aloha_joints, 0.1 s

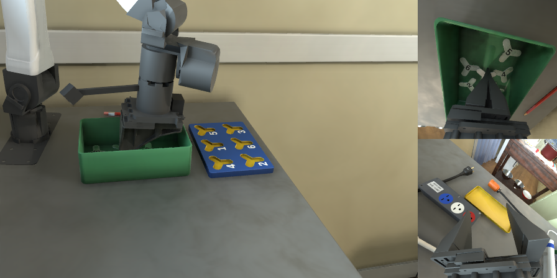R joints -62 -8 139 53 25 48, 288 -371 135, 78 45 -43, 62 -56 55, 75. L joints 18 2 128 55 87 27, 238 214 19, -9 -2 -100, -16 99 -1, 0. Camera 302 -379 389, 13 86 -49, 99 -10 8
[0.307, 0.034, 2.233, 0.957, 1.523, 0.466, 0.00, -1.082, -0.137, 2.428, 0.922, 0.445, 0.841, 1.00]

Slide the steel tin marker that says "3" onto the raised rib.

[0.299, 0.042, 2.224, 0.955, 1.527, 0.466, 0.00, -1.082, -0.137, 2.428, 0.922, 0.445, 0.841, 1.00]
